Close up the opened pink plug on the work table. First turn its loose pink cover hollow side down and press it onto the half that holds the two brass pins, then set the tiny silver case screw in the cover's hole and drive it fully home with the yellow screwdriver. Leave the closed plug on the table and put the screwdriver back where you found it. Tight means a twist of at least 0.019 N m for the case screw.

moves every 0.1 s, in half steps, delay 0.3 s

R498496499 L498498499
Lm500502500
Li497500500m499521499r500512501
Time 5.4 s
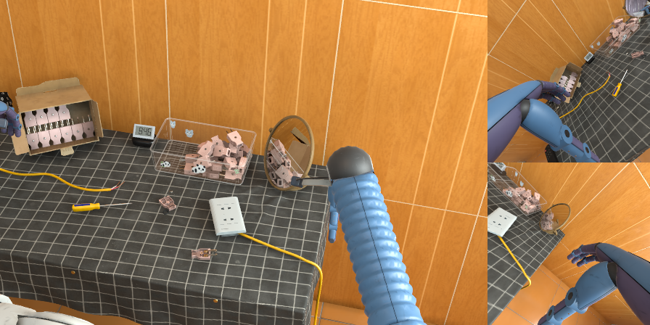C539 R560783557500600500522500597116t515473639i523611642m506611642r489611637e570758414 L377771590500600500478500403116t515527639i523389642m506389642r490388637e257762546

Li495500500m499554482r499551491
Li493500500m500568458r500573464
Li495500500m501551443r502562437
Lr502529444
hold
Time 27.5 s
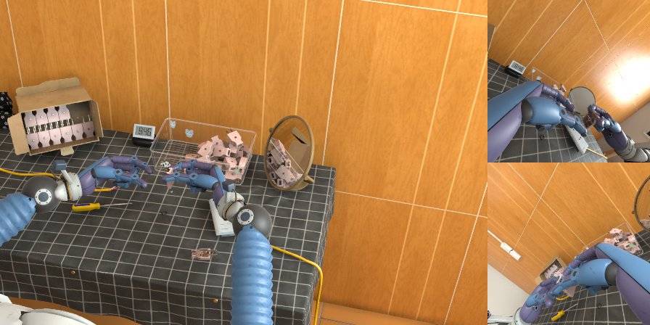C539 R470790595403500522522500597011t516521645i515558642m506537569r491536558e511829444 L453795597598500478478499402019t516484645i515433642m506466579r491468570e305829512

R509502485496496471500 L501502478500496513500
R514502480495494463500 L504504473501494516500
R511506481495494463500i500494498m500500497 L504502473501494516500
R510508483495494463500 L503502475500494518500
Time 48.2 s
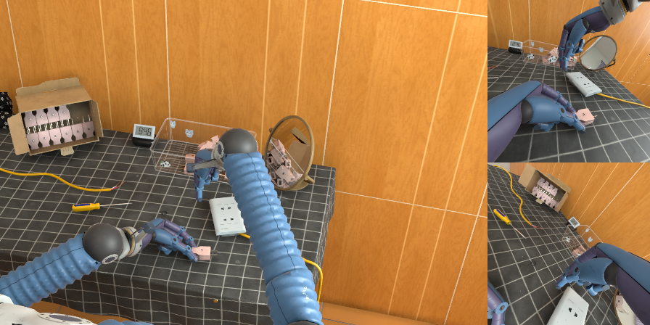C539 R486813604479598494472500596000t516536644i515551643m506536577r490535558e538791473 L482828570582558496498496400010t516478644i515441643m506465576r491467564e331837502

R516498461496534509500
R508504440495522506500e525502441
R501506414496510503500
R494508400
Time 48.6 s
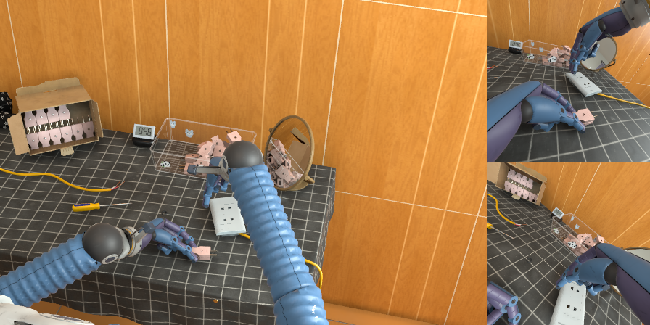C539 R490812598472596497495501600000t516536644i515551643m506536577r490535558e542793463 L482828570582558496498496400010t516478644i515441643m506465576r491467564e331837502

R488514397500500500500
R487516414
R490520436
R494512466
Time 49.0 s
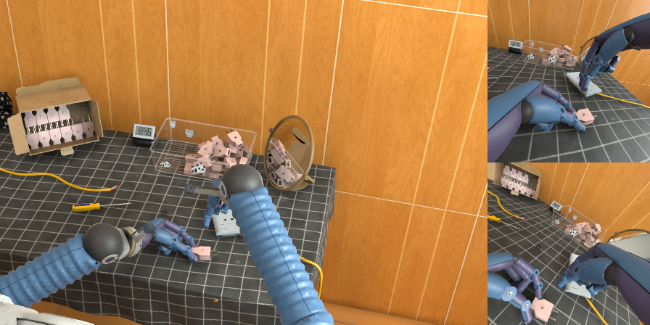C539 R490815580469595499506503600000t516536644i515551643m506536577r490535558e548792448 L482828570582558496498496400010t516478644i515441643m506465576r491467564e331836502

R497502488
hold
hold
hold
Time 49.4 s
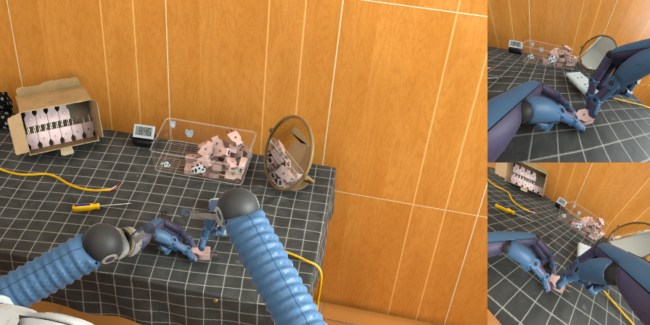C539 R489818569469595499505503600000t516536644i515551643m506536577r490535558e552792435 L482828570582558496498496400010t516478644i515441643m506465576r491467564e331836502

L499496497504498500500
L499498497509498500500t499496500i501506498m501500496r500499499
R498496499 L499498497507500499500r500499498
hold
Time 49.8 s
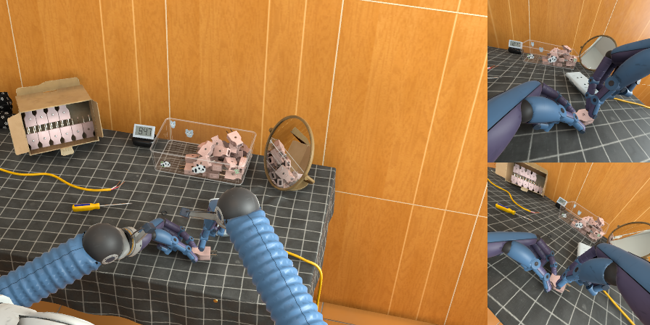C539 R489818569469595499505503600000t516536644i515551643m506536577r490535558e552792435 L482828570582558496498496400010t516478644i515441643m506465576r491467564e331836502

Lt498496500m500500496
hold
Rt500508499m501500496
hold
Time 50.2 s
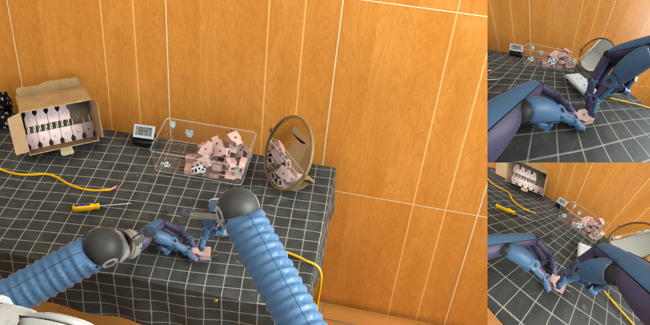C539 R489818569469595498505503600000t516536644i515551643m506536577r490535558e552792435 L482828570582557499499500400009t517478644i515441643m507465575r491466562e331837501

hold
R499504497503502499500
R499512497507504499500
R497516496507504499500
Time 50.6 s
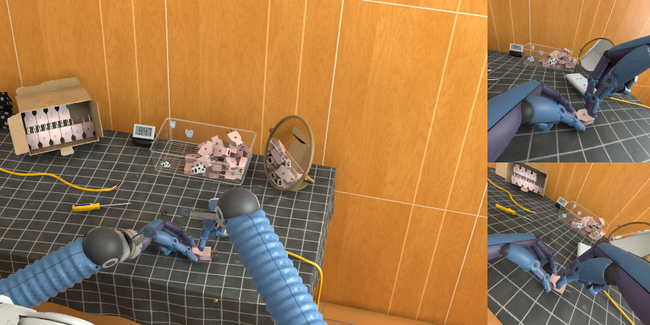C539 R489818569469595498505503600000t517536643i515551643m507536577r490535558e552792435 L482828570582557499499500400009t516477644i515441643m506465573r491466562e331837501

R497514496506502501500
R498508499
R498504499
hold
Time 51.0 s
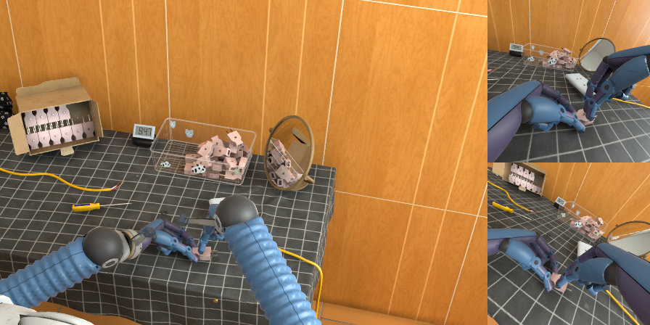C539 R489822569469595503507500600000t517536643i515551643m507536576r490535558e552793433 L482828570582557499499500400009t516477644i515441643m506465573r491466562e331837501

hold
hold
Rt500504500i501495498m500500498
Rt499500500i500501500m500500499
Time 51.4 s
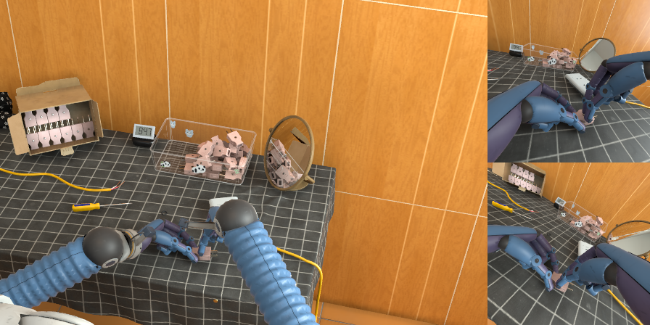C539 R489823569469595504507498600000t517536643i515551643m507536576r490535558e552794431 L482828570582557499499500400009t516477644i515441643m506465573r491466562e331837501

Rt500499500m500500499
Ri500501500m500500499
Rt500498500i500501500m500500499
hold
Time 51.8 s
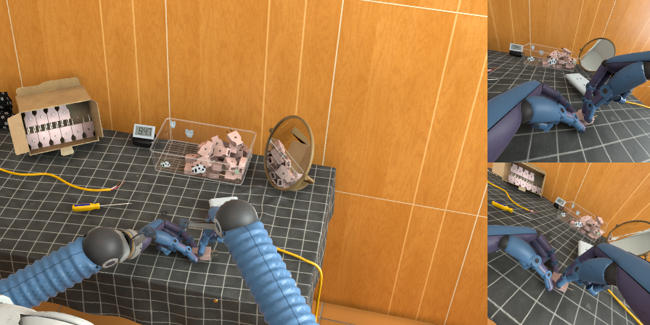C539 R489823569469595504507498600000t517536643i515552643m507536577r490535558e552794431 L482828570582557499499500400009t516477644i515441643m506465573r491466562e331837501

Rt499493501i500505500r500500501
Rt498490501i500507499m500499501r501498506
Rt497487501i500509499r501496508
Ri500505499m500499502r501496508
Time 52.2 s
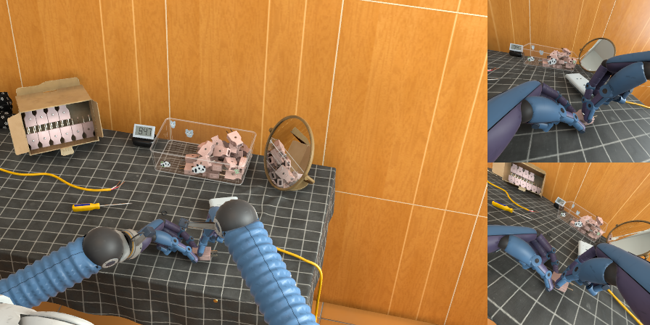C539 R489823569469595504507498600000t518535644i515553643m507536577r490535558e552794431 L482828570582557499499500400009t516477644i515441643m506465573r491466562e331837501

Rt498494500i500502500r500498506
Rt498497499m500501501r500500504
Ri500499500m500501501r500500503
Rt499498499r500500502
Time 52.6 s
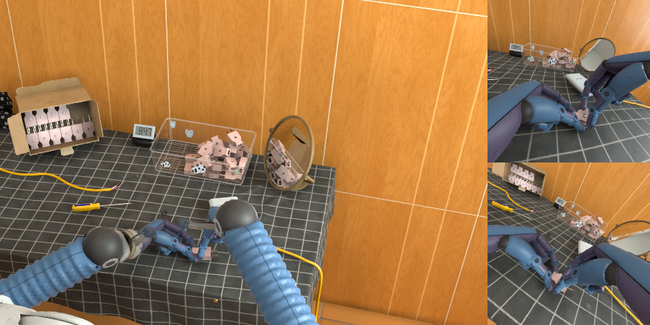C539 R489823569469595504507498600008t517524645i515562642m506534580r492531566e552794431 L482828570582557499499500400009t516477644i515441643m506465573r491466562e331837501

hold
Rm500501501 Lt500496500m501500497r500500499
hold
R498498499
R500498504499500511500
R501500507499498522500
R503500508499496526500
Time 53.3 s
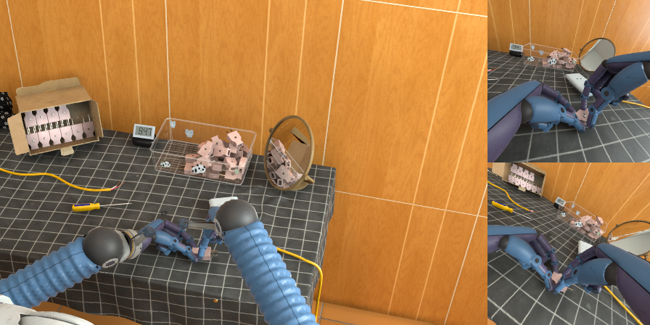C539 R489823569469595504507498600007t516525644i515561642m506534581r491531570e552794431 L482828570582557499499500400009t517477644i515441643m507465573r491466561e331837501

R502500510501494527500t499496498
R501500507500496518500m499501501
R498498504
R498496504t499493498
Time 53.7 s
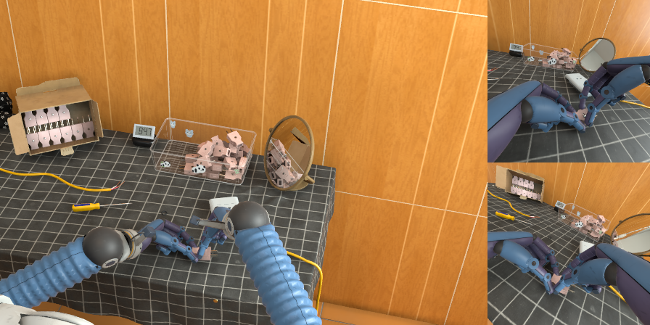C539 R489823570455589502505500600007t516525644i515561642m506534581r491531570e551795431 L482828570582557499499500400009t517477645i515441643m507465572r491466561e331837501

R498496504t498492498
R500496504
Rt498492499
Rt497491499
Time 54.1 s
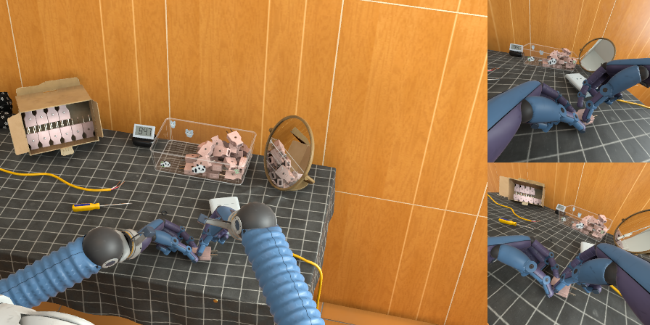C539 R489823571450587502504500600005t517527644i515561642m505534582r491531570e551795431 L482828570582557499499500400009t517477645i515441643m507465572r491466561e331837501

R500494500t497491499
Rt497492499
hold
Rt500499499
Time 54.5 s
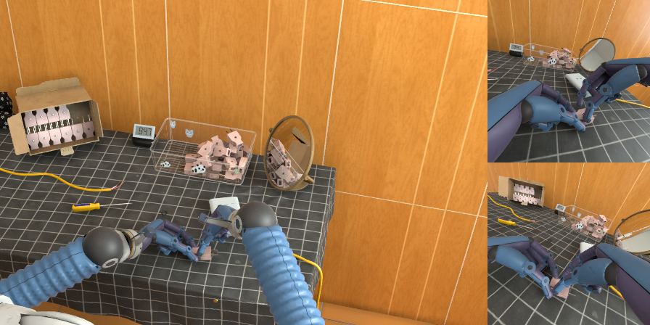C539 R489823572450587502504500600009t516524644i515561642m505534582r491531570e550796431 L482828570582557499499500400009t517477645i515441643m507465572r491466561e331837501

Rt501500499
Rt501500499 Lt498496500
Rt500498499
hold
R496496500t499497499
